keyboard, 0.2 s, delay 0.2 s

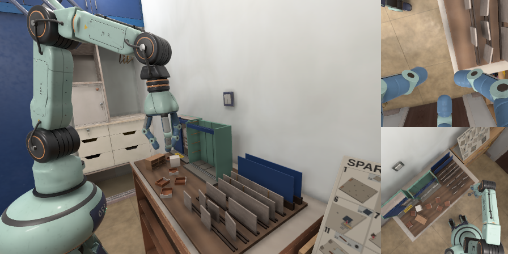R -81 147 475, 2 100 2, 97 -2 -22, 33, tips 0 -31 147, 19 11 147, -19 11 147. Base. Camera 476, -2 21 98, 100 8 0

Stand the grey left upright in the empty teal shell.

> d8 f5 s16 i1 e13 x33 thumb 0 8 -6 index -19 -11 -11 middle 19 -11 -11
